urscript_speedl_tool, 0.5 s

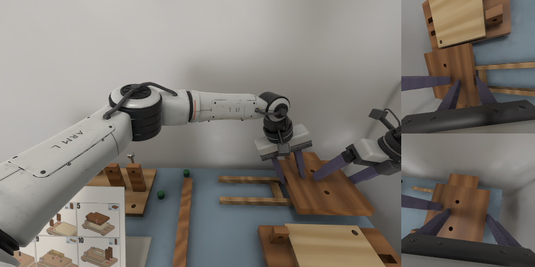R 402 422 381, -21 93 31, 98 21 4, 108. L 278 426 392, 43 90 -1, -90 43 3, 46. Base. Camera 532, 0 56 83, 100 0 0

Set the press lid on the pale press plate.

speedl(in_tool([-0.021, -0.056, -0.066, 0.00, 0.00, 0.00]), a=5) # right
rq_move(44) # right
speedl(in_tool([0.043, 0.004, -0.079, 0.00, 0.00, 0.00]), a=5) # left
rq_move(167) # left
set_base([0.000, 0.000, 0.000])
